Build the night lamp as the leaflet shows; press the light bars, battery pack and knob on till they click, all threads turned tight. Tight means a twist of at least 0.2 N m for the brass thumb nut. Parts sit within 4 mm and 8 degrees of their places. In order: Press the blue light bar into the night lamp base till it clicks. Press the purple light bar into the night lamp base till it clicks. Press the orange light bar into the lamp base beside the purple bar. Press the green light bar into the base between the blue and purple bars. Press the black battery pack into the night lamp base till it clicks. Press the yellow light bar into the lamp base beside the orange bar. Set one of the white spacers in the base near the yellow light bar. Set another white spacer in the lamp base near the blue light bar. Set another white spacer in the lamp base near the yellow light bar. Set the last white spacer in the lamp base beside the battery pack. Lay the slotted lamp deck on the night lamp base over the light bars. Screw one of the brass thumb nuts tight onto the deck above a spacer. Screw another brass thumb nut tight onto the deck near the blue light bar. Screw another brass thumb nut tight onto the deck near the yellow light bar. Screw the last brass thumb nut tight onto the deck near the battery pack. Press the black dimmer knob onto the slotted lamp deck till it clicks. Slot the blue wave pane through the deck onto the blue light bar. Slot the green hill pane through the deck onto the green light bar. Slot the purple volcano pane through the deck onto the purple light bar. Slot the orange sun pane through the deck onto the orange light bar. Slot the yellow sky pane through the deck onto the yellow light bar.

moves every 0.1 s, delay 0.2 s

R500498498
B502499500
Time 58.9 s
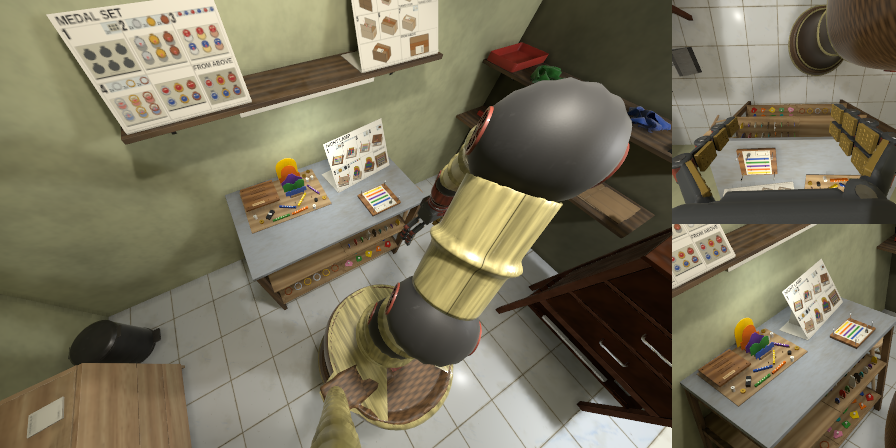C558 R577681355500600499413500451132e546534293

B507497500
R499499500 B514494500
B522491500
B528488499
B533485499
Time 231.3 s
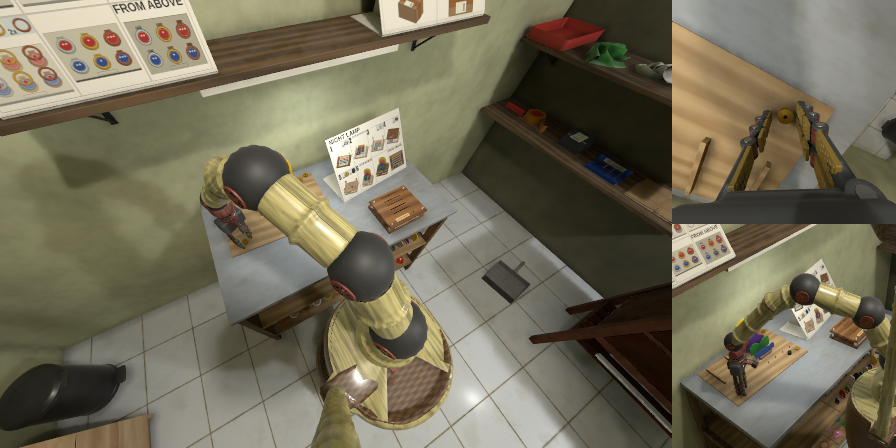C558 R404709362500600500445500417038e469569317

hold
hold
R501498500
hold
hold
hold
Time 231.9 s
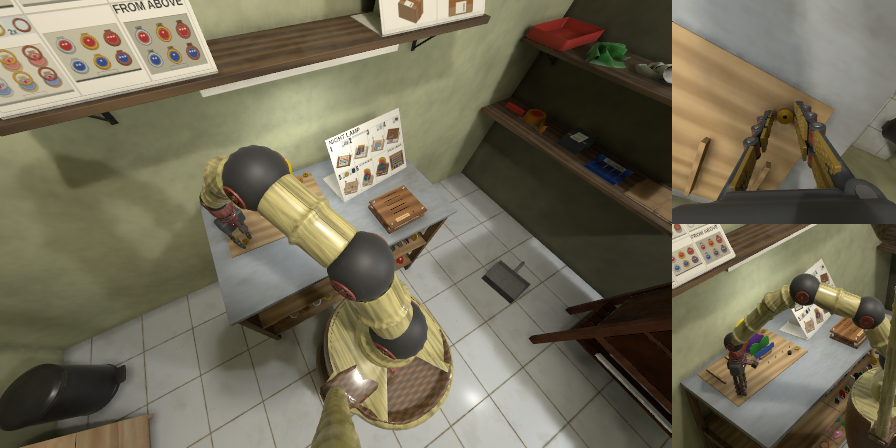C558 R404709362500600500445500417030e468569317

hold
hold
R501497500
R501494500
R501490499
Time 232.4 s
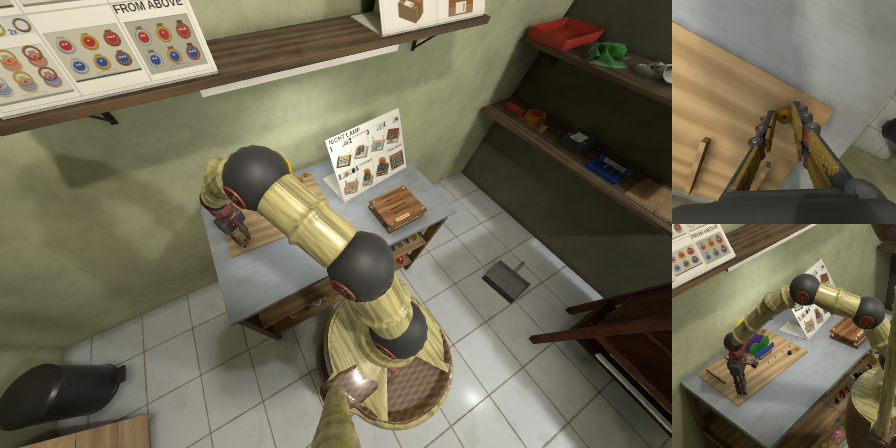C558 R404709362500600500445500417024e468569317

R501486499
R502483499
R502484500
R501488500
R501494499
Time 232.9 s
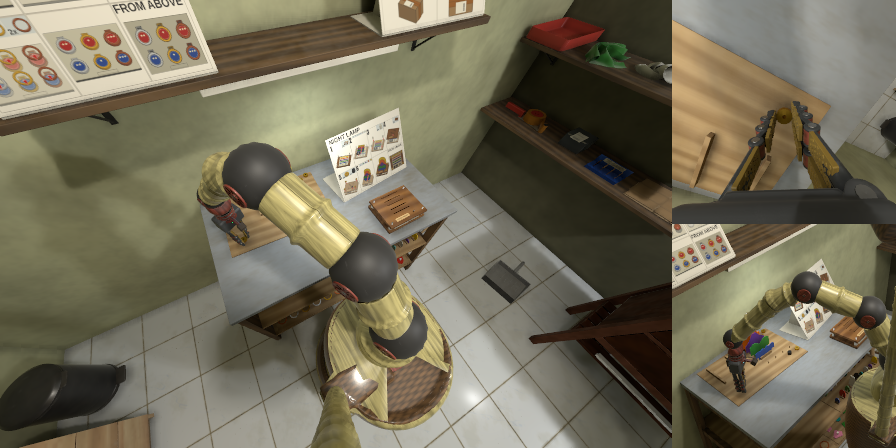C558 R404704362500600500445500417024e470566316

hold
hold
hold
R507488501
R515478504500499500500
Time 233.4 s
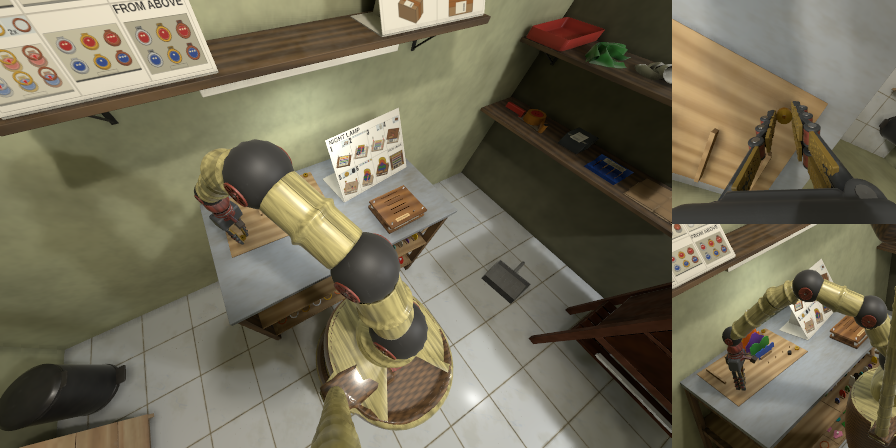C558 R404701362500600500445500417024e471565315

R530472509500496501500
R545475514500492500500
R554480517500487500500
R558485518500482499500
R559489519500476499500
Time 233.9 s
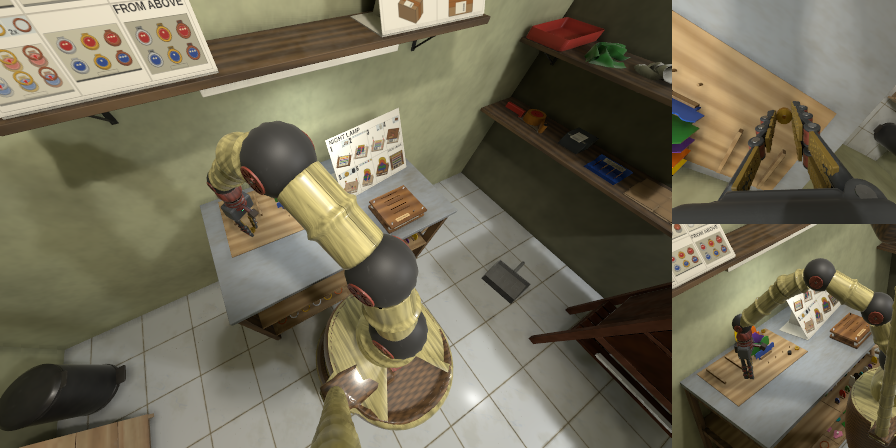C558 R419691367499600500452500412024e481556314

R559492519501472498500
R560494519501470498500
R560495519501470499500
R560496519500470499500
R560497519500470499500
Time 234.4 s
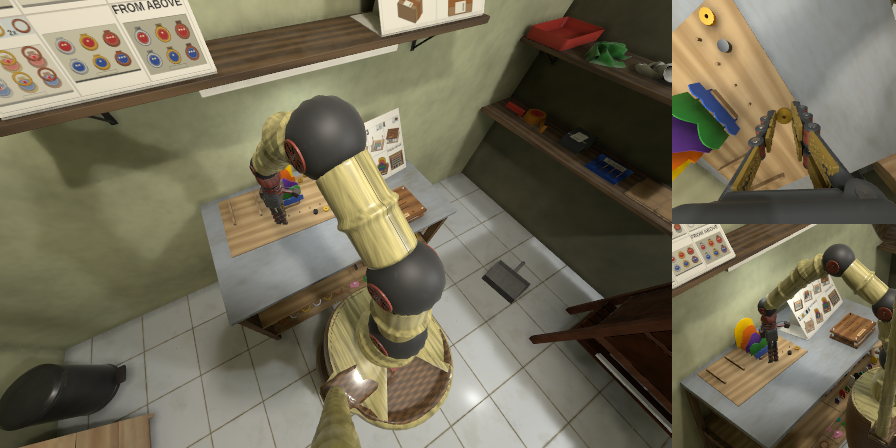C558 R453687378499600500504500400024e501547315

R559499519501470499500
R560499518501469499500
R560499518501469498500
R560499519501470498500
R560499519501470499500
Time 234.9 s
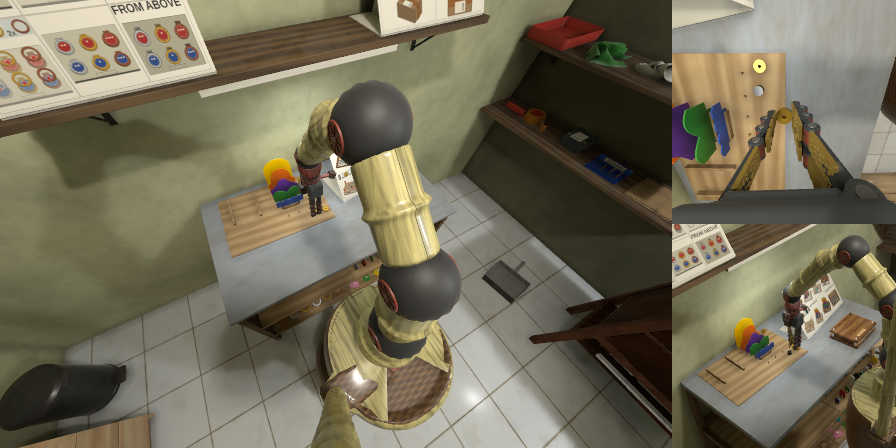C558 R481686387499600500553500415024e512545317

R560499519500470499500
R560499519501471498500
R560500520501474498500
R561500519501478499500
R560501518500483499500
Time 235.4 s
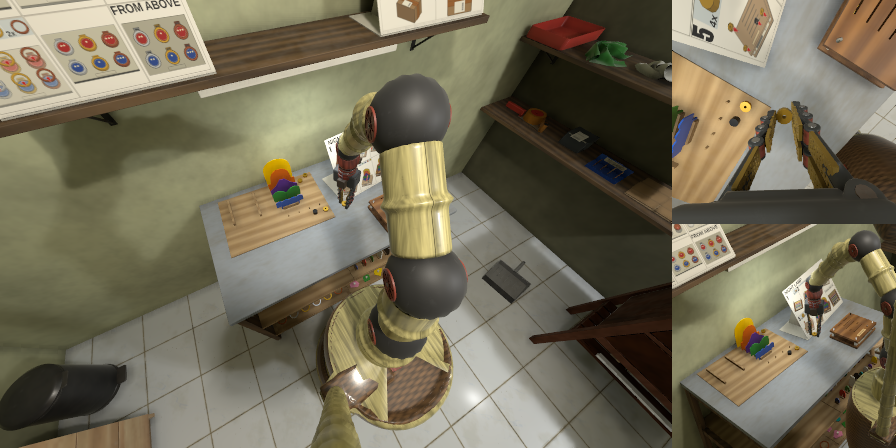C558 R515687398499600500591501459024e527546322

R552502516500489499500
R542503514501494498500
R529504509
R517504505
R508505502
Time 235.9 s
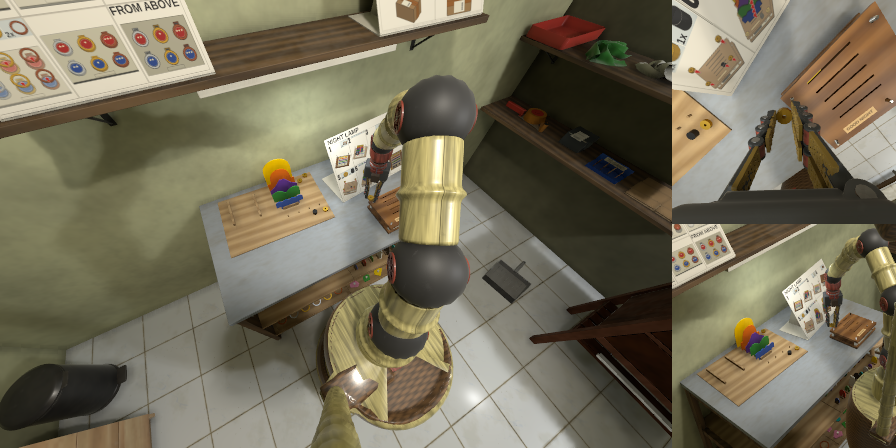C558 R540689406499600500597501476024e537549328

R502505500
R499503499500500500500
hold
hold
hold
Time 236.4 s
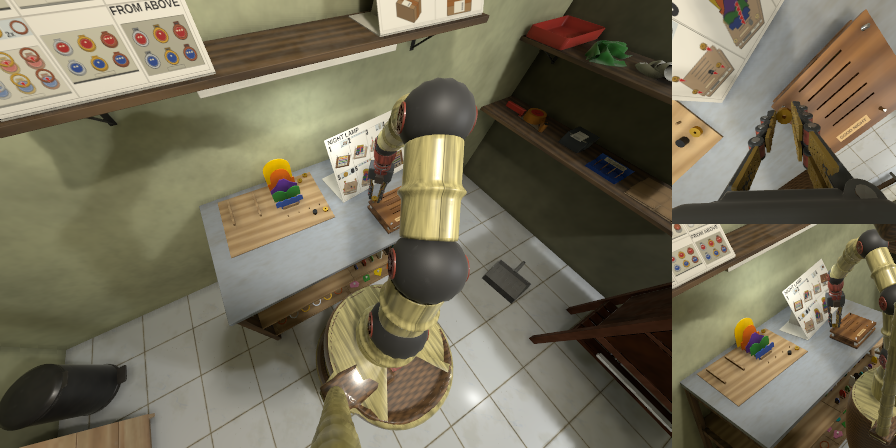C558 R542691407500600500597500476024e538550330

hold
R499498498
hold
R499498498
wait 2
R500499501
R500501503
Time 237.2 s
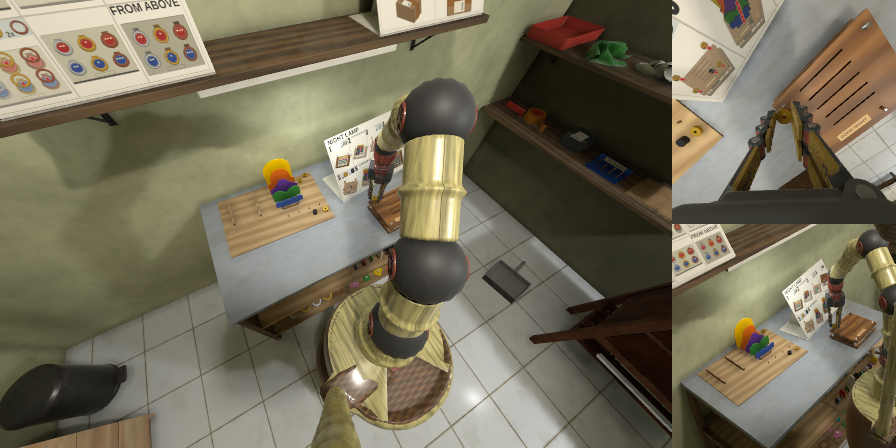C558 R542691407500600500597500476024e538550330

R500501502
R499501500
R499501499
R500501499
R500501499
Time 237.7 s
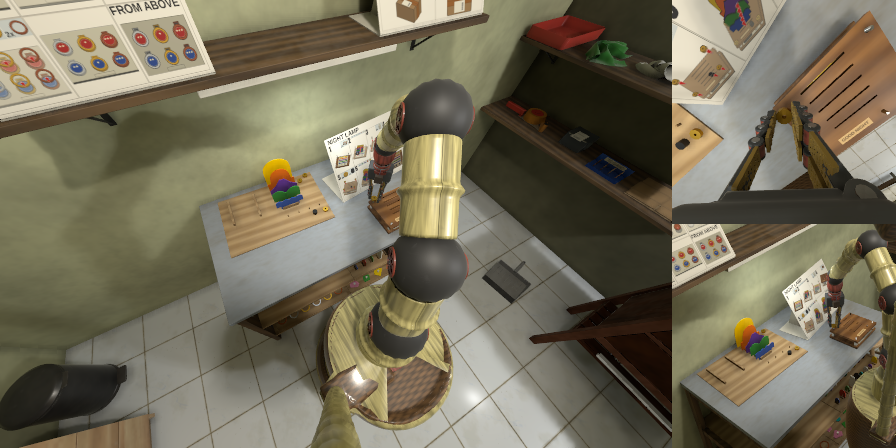C558 R542693408500600500597500476024e538551331

R500502499
R499503499
R499502499
R500502499
R500502499
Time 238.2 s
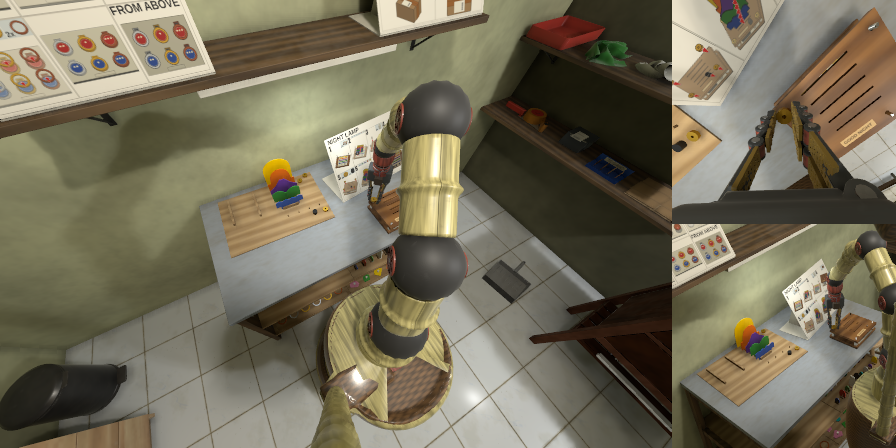C558 R542695408500600500597500476024e538552332

hold
hold
hold
R500498499500524500500
R500499499500549500500
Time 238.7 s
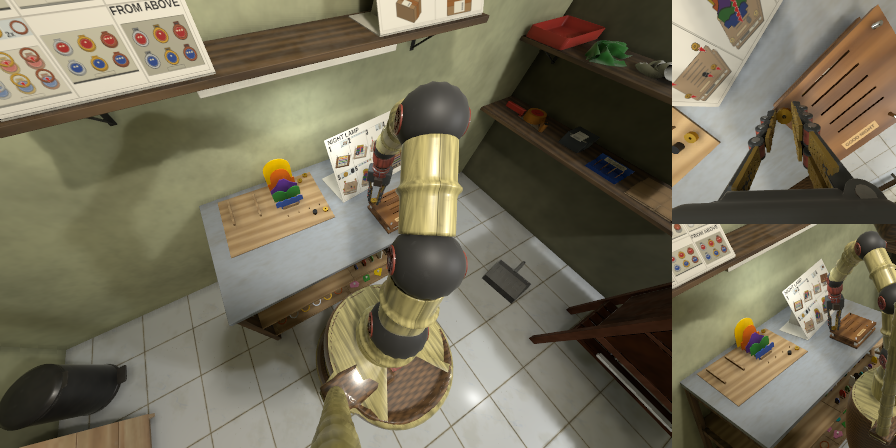C558 R542696408500600500597500476024e538553333

R499499499500559500500
R499499498500559501500
R499499498501559501500
R498499498500559500500
R498499499500559500500
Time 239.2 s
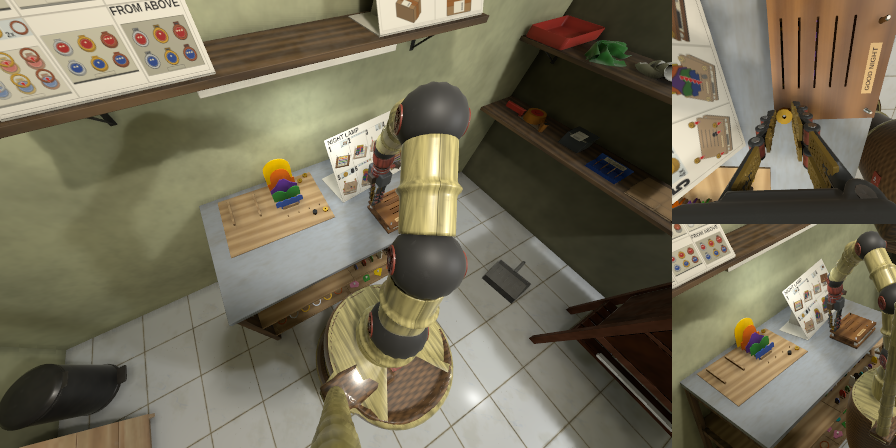C558 R542696408500600500541500409024e538553333

R498499499501560501500
R497499499501560501500
R497499499501559501500
R497499500501559501500
R497499500501559501500
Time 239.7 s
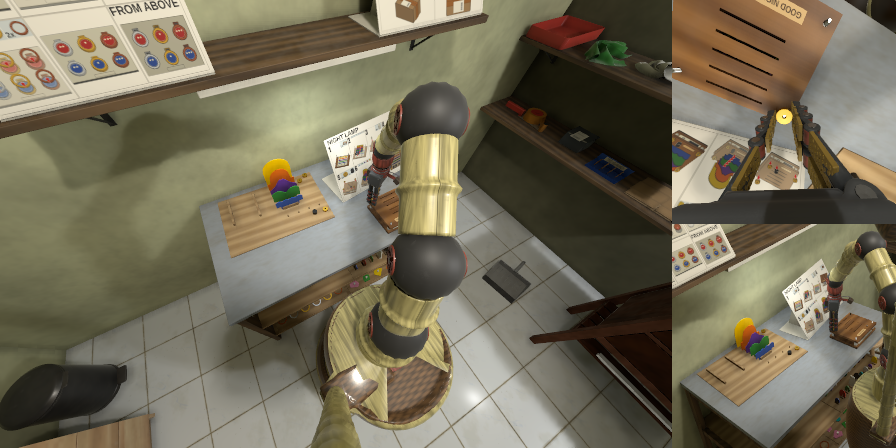C558 R541696408501600500435500424024e537553333

R497499500501559501500
R497499501501559501500
R497499501501559501500
R498499501501560501500
R498499501501560501500
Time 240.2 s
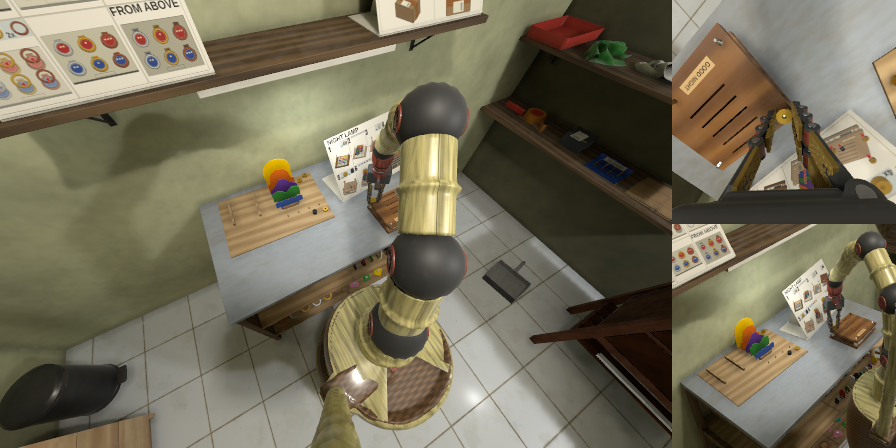C558 R541696408501600499403501524023e537553334

R498499502501559501500
R498499502501559501500
R499499502502559500500
R499499501502559500500
R499499501502559501500
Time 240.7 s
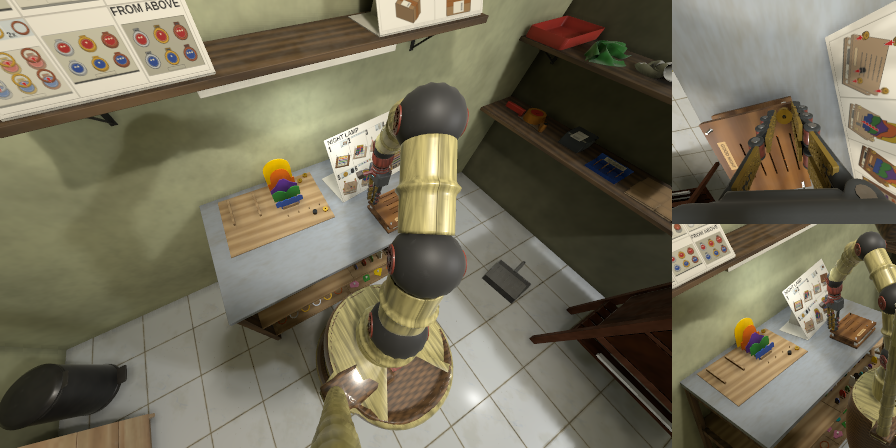C558 R541696408500600499490501600024e537554334

R500499501501560501500
R500499501501560500500
R500499500501559500500
R500499500501555500510
R500499500501535500509
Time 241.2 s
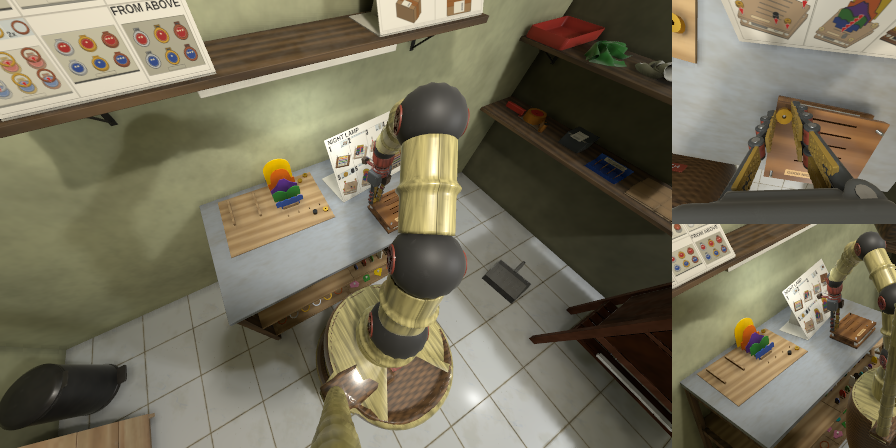C558 R542696408500600499585501552023e538554334

hold
hold
hold
hold
hold
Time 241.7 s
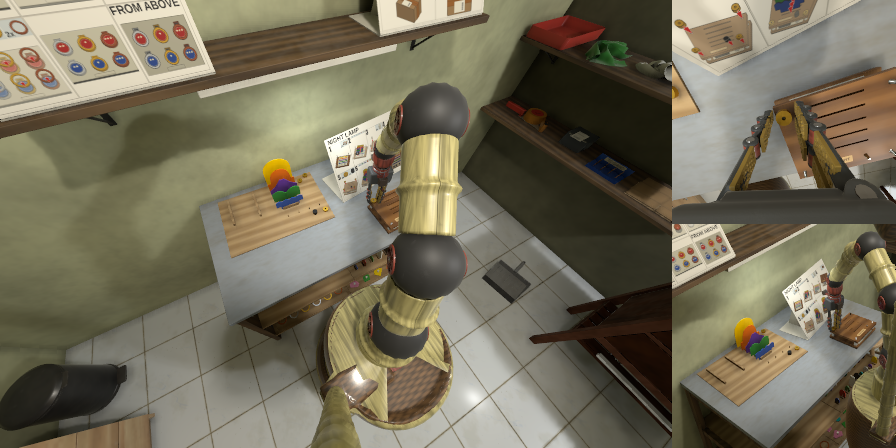C558 R542697408500600500597500524033e538553333

hold
hold
R499498499500475499500
R499498498500450499500
R499498498500441500500
R499499498500441500500
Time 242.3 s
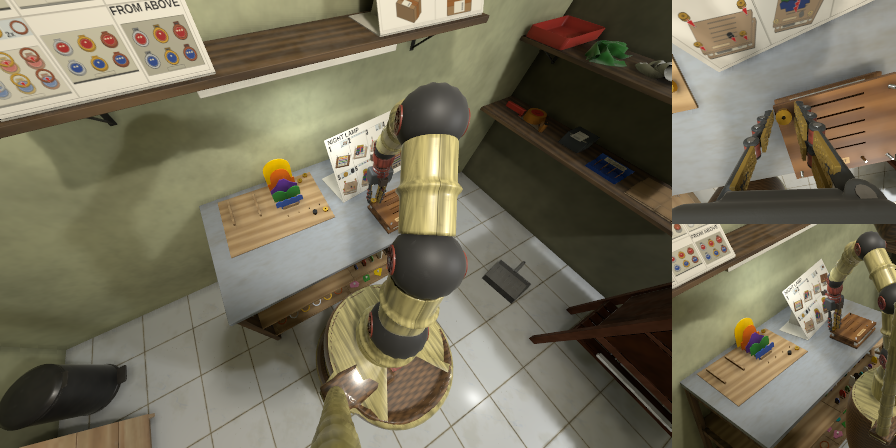C558 R542697408500600500592500538033e538553333

R500498499500441500500
R500498499500441500500
R500498499500440500500
R500499499500440500500
R499498499500441500500
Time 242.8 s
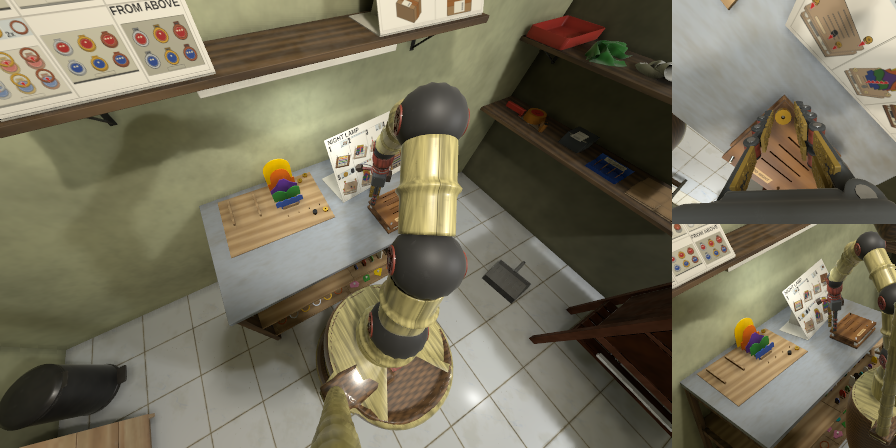C558 R542697408500600500507500600033e538553333

R499498498500441500500
R500498498501440500500
R500499499501440499500
R500498499500440499500
R499498499500441499500
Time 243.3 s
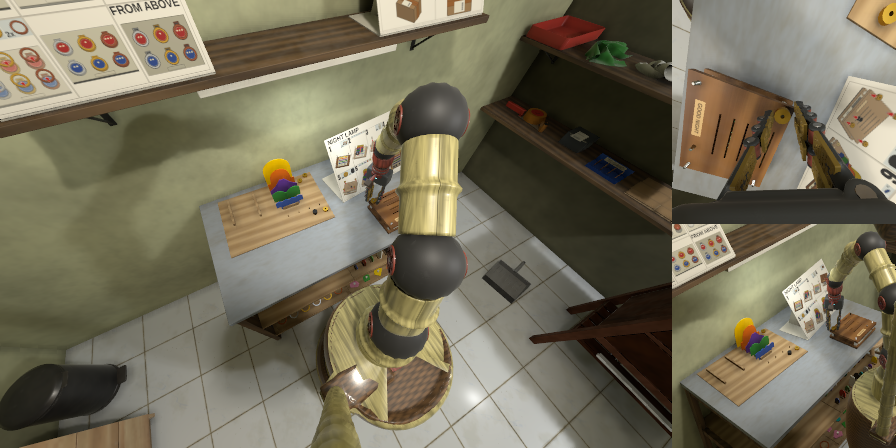C558 R542697408500600500413500549033e538553333

R500498499500441500500
R500498498500440500500
R500498499500440500500
R500499499500441499500
R500499499500441499500
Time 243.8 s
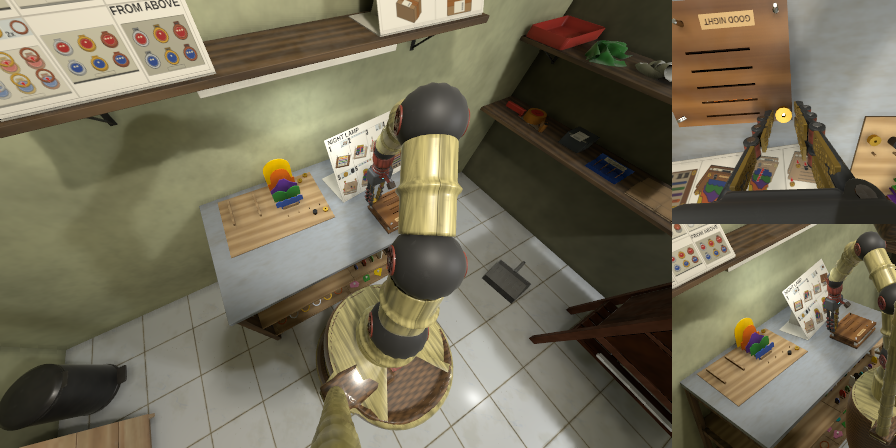C558 R542697408500600500418500443033e538553333

R499498498500440500500
R499498498500440500500
R500498499501441500500
R500498499501441500500
R500498499500445500489
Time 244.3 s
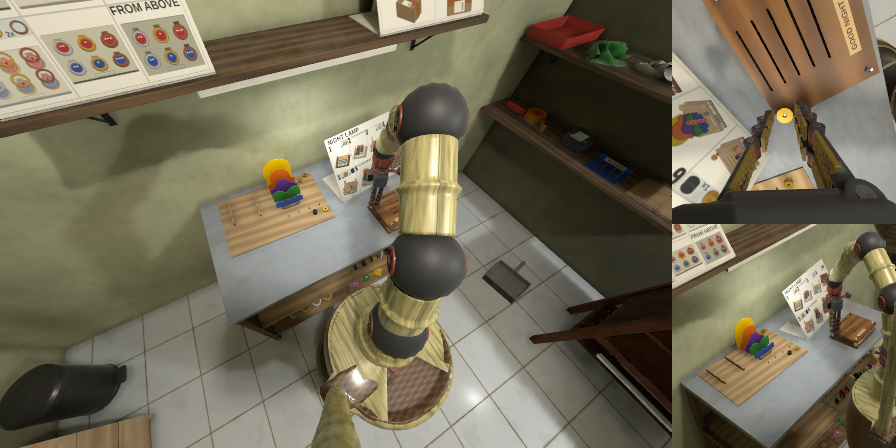C558 R542697408500600499516499401033e538554333

R499498498500465500500
R499498499500487500500
hold
hold
hold
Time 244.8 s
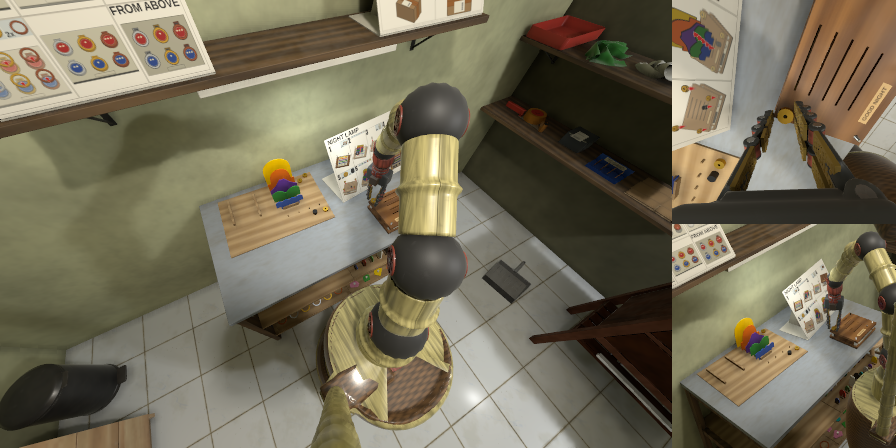C558 R541697408500600500580500440032e538553333

hold
hold
R499498500501505500500
R499498500501525500500
R499498500500547500500
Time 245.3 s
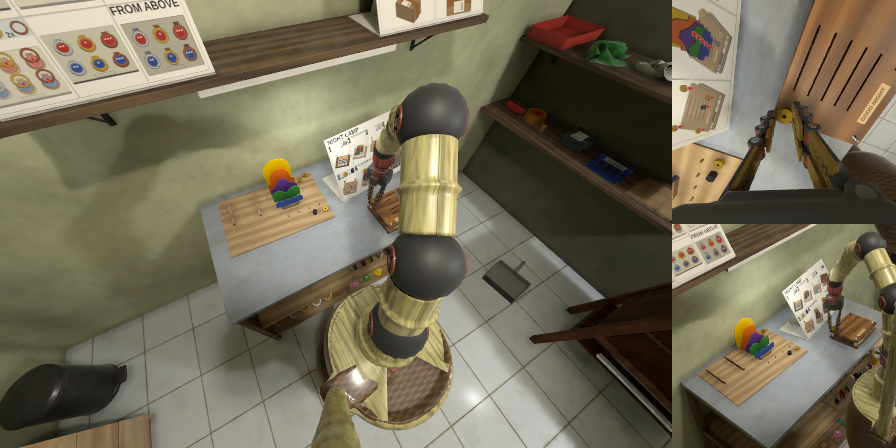C558 R542697408500600499579500439024e538554333

R499498500500558500500
R499498499501561500500
R498498499501561501500
R498498500501561501500
R498498500500561501500
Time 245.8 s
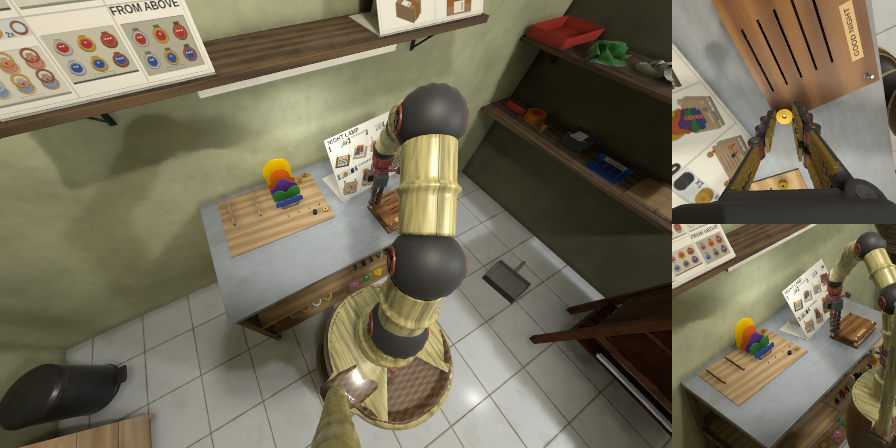C558 R542697408500600500489500401024e538553333

R498498500500560501500
R498499500500560501500
R498499500501561500500
R498499500501561500500
R498498500501560501500
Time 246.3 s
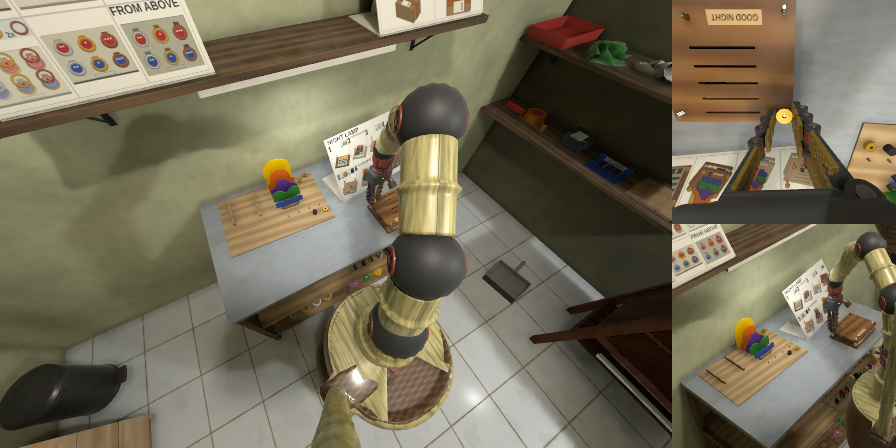C558 R542697408500600499410500456024e537554334

R498498500501560501500
R498498500501561501500
R498498500501561501500
R498498500501561501500
R498498500501561501500
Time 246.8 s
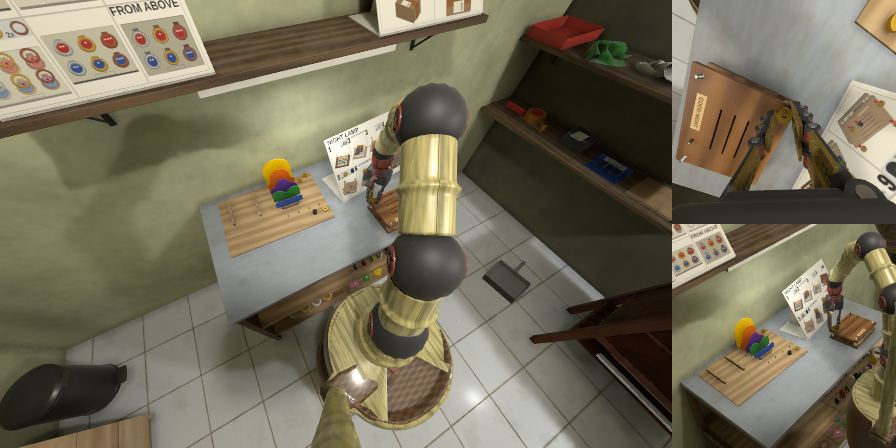C558 R542697408501600500422501562024e537554333

R498498500501560501500
R498498500501560501500
R498498501501561501500
R499498501501561501500
R499498500501556501500
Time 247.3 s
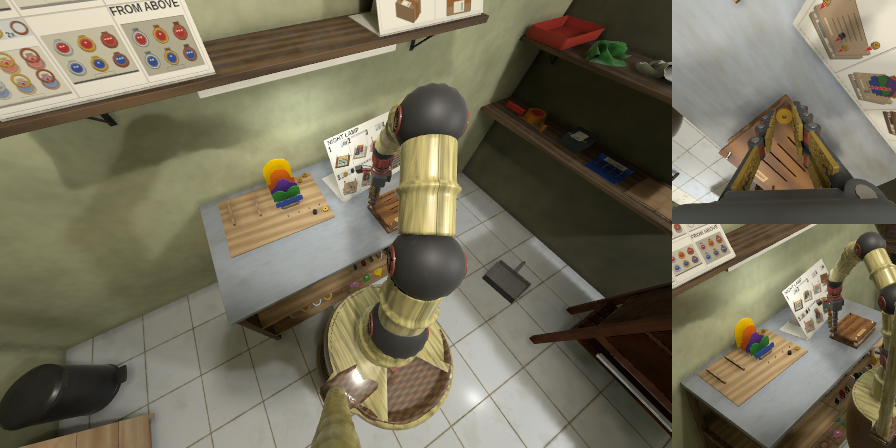C558 R541697408501600499522501598024e537554334

R499498500501536500500
hold
hold
hold
R499498500501501501509
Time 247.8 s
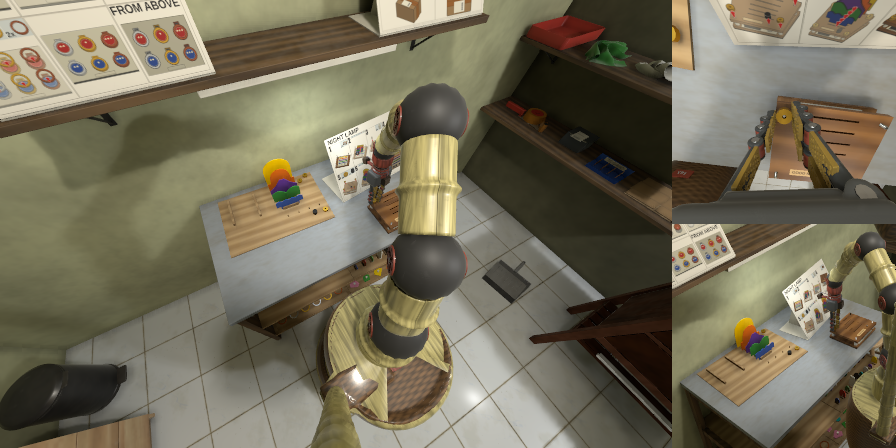C558 R542697408500600499577500564024e537554333

hold
R499498500501500500500
hold
hold
hold
R500498498500487500500
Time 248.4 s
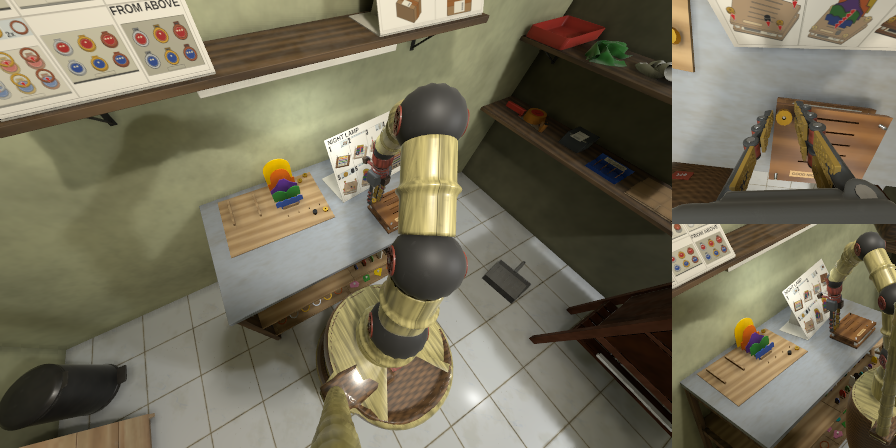C558 R541697408500600500577500564033e538554333

R500498499500463500500
R500499499500446500500
R500499499500441500500
R499498499500441499500
R499498499500440499500
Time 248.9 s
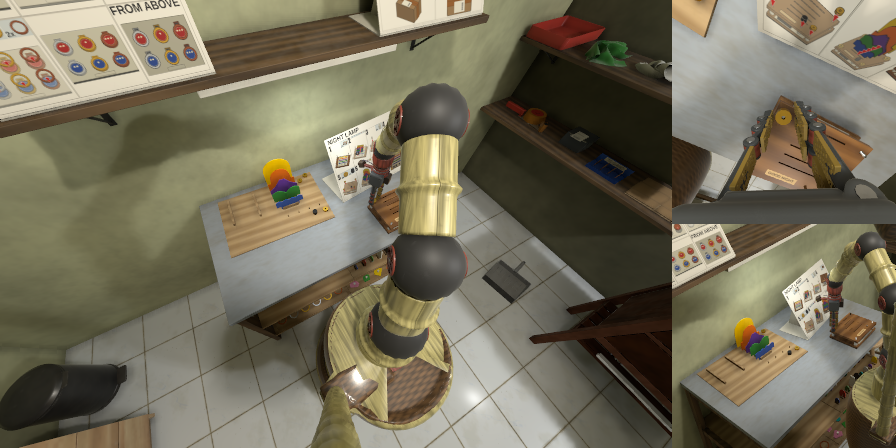C558 R542697408500600500539500592033e538554333

R500498498500440500500
R500498498500441500500
R500498499500441500500
R500498499500440500500
R500498499500440500500
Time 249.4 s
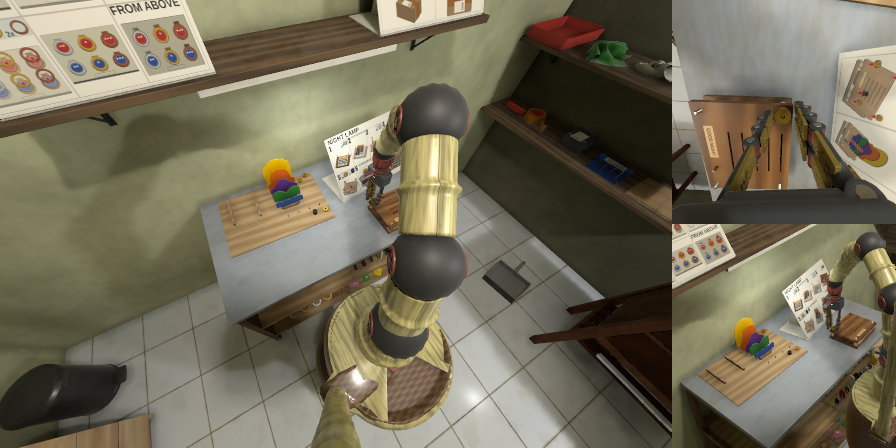C558 R542697408500600500434500575033e538554333

R500498499500441500500
R499498499501441499500
R499499499501440499500
R500498498500440500500
R500498499500440500500
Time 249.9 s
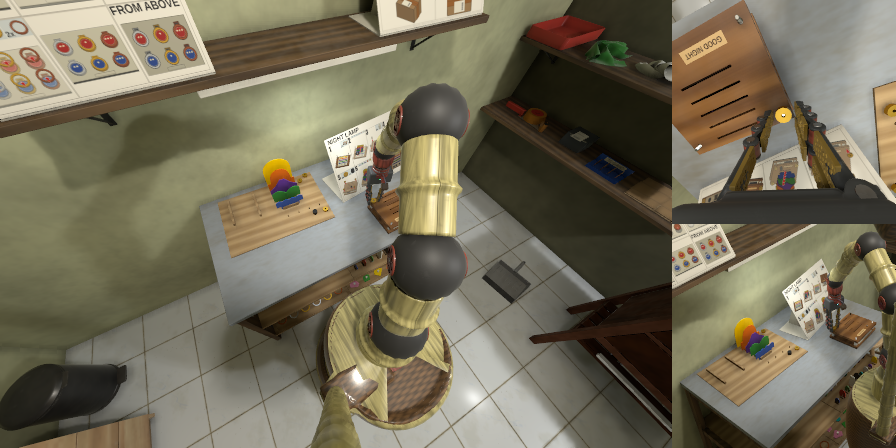C558 R542697408500600500404500474033e538554333

R500498499500441500500
R499499498500441499500
R500498499501440499500
R500498499501440500500
R500498499500441500500
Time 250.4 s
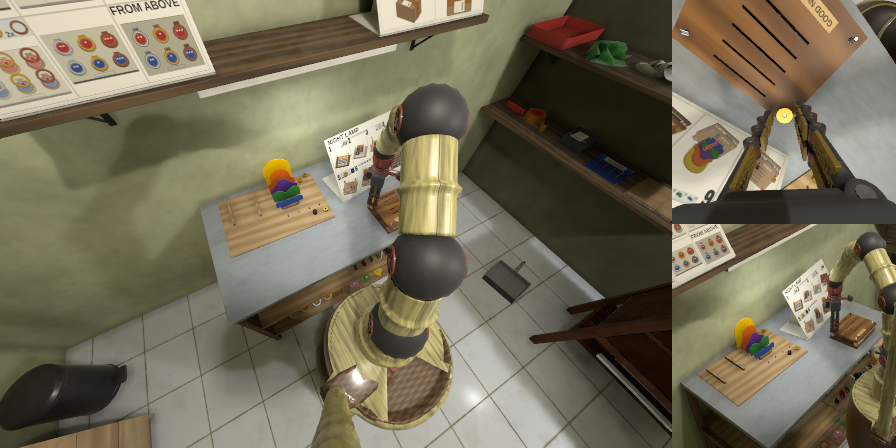C558 R541697408500600500494500400033e538554333

R499498499500441499500
R499498499500454499488
R499498498500477500500
hold
hold
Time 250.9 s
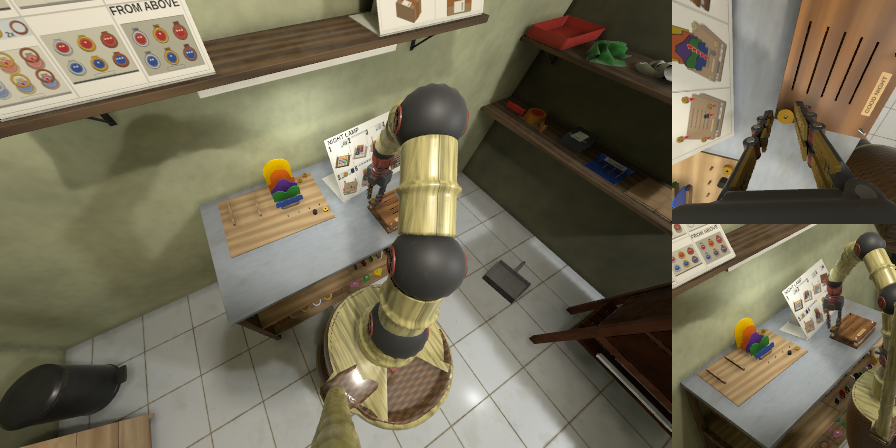C558 R541697408500600500576500435033e538554333

hold
R499498500
R499498500501514500500
R499498500501538500500
R499498500500554501500
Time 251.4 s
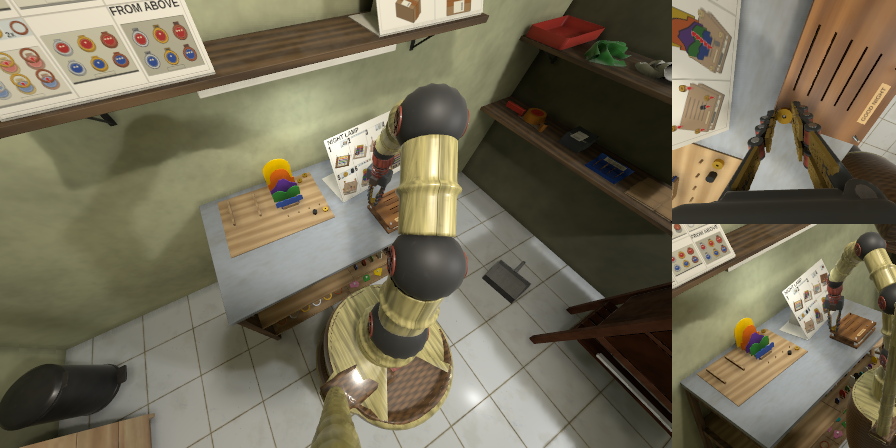C558 R542697408500600500580500440024e537554333

R499498500500559501500
R499498500500561500500
R499498500501561500500
R499498500501560501500
R499498500501560501500
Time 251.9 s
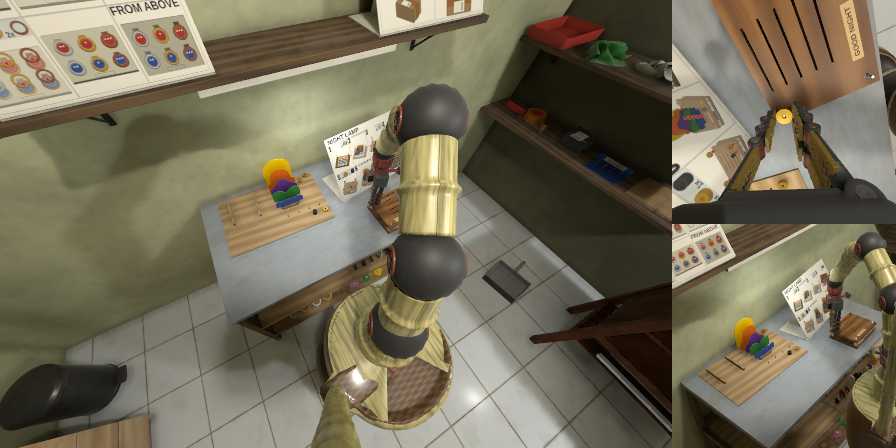C558 R542697408500600499500499400024e537554333

R498498500500561500500
R498498500500561500500
R498498500501561501500
R499498500501561501500
R498498500501560501500
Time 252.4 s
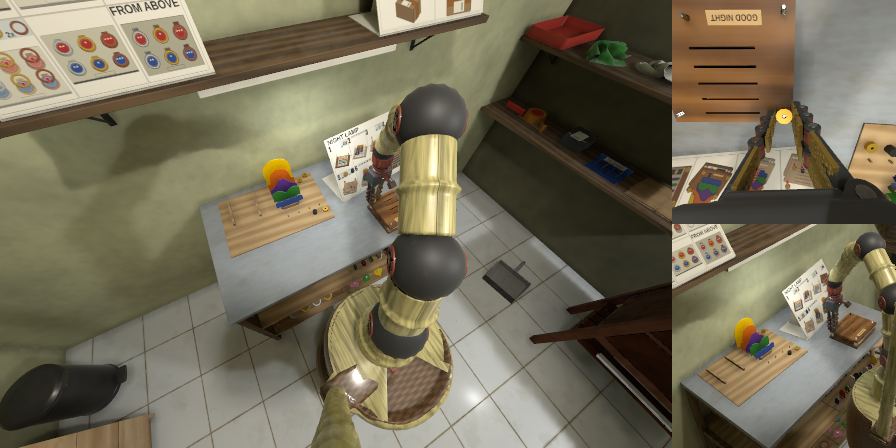C558 R542697408501600499410500456024e537554334

R498498500501560501500
R498498500501561501500
R498498500501561501500
R498498500501561501500
R498498500501561501500
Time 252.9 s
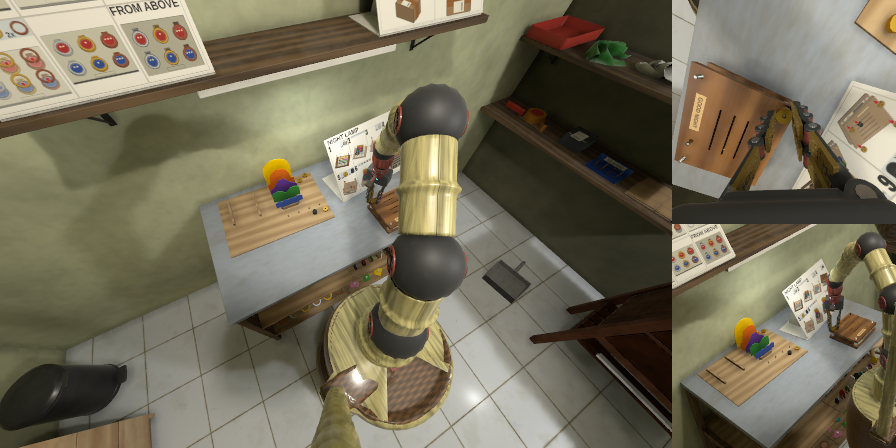C558 R542697408500600499422501562024e537554334

R498498500501560501500
R498498500501560501500
R498498500501561501500
R499498500500561500500
R499498500500547500500
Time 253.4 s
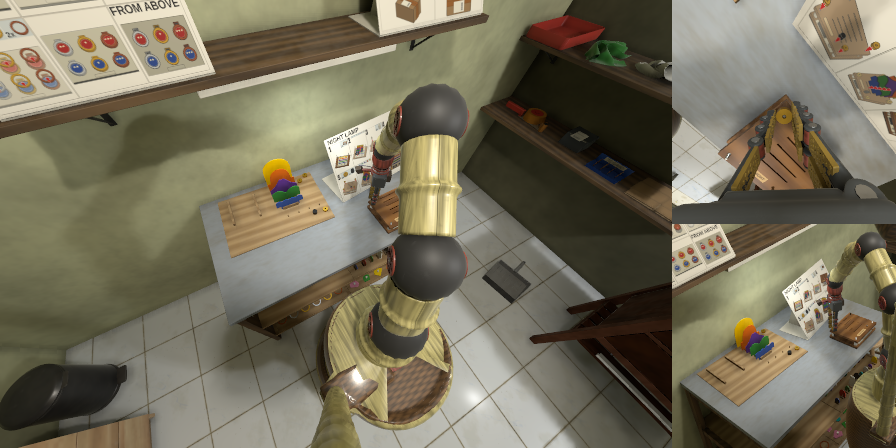C558 R542697408500600500533500594024e537554333

R499498500501523500500
R499498500501507501500
hold
hold
R499498500501500500510
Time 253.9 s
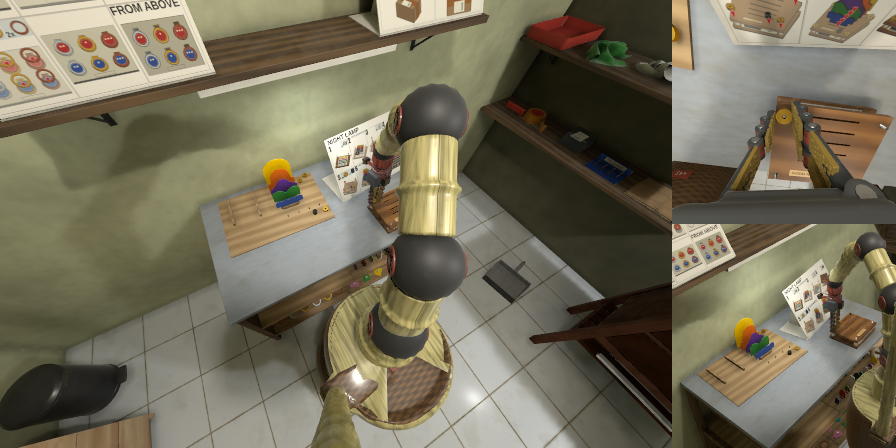C558 R542697408500600500577500564024e538554333

R499498500501500500509
hold
hold
hold
hold
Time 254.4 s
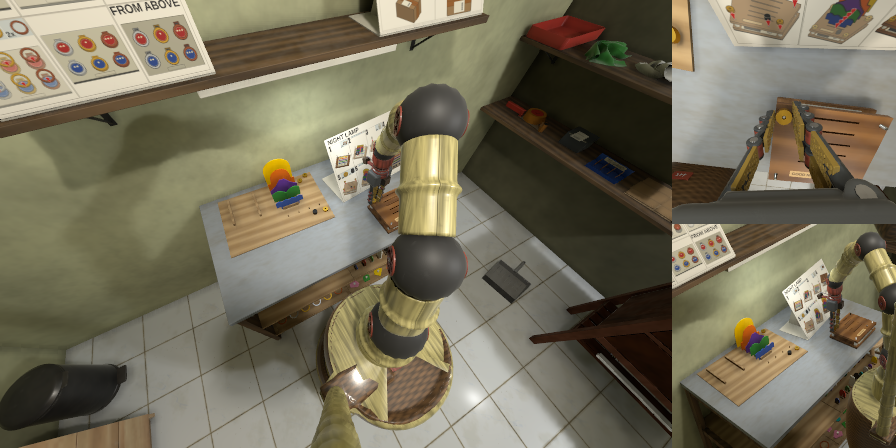C558 R542697408500600500577500564030e538554333

R500498498500487500500
R500498499500463500500
R500498499500446500500
R500498499500441499500
R499498499500441499500
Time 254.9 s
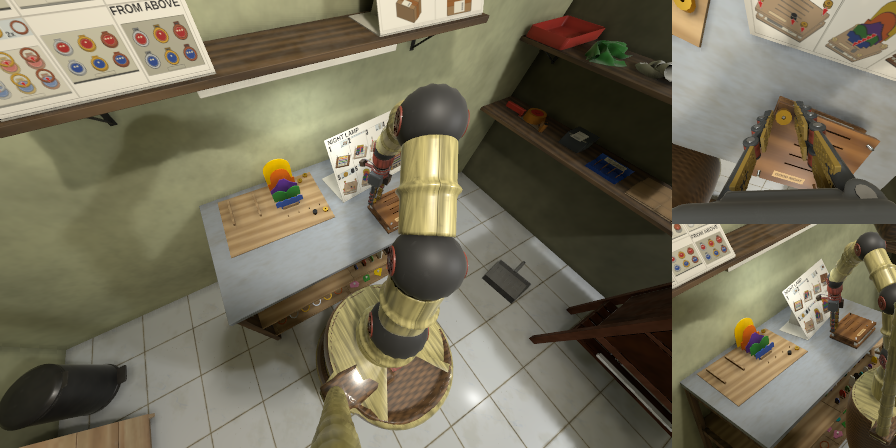C558 R542697408500600500549500587033e538554333

R499498498500441500500
R500498498500440500500
R500499499500440500500
R500499499500441500500
R500498499500441500500
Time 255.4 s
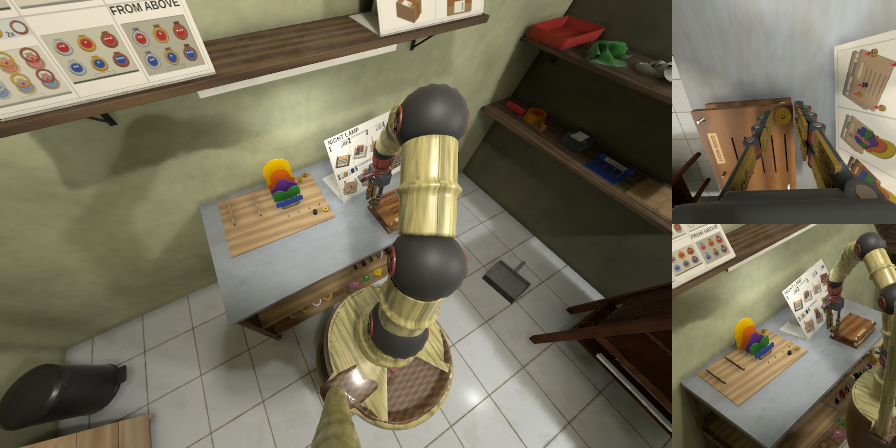C558 R542697408500600500434500575033e538554333

R500498499501440499500
R499498499501440499500
R499498498500440500500
R500498499500441500500
R500498499500441499500
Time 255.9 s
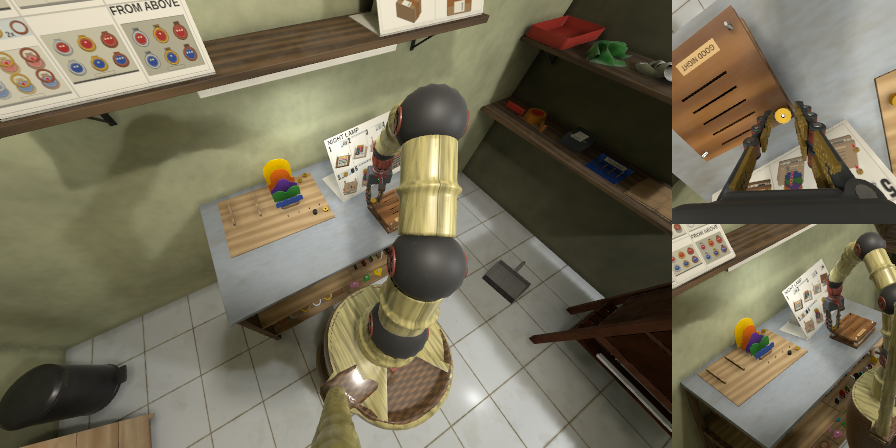C558 R541697408500600500401500484033e538554333

R500498499500440499500
R499498499500440500500
R500498499500441500500
R500498499500441500500
R500498498501440500500
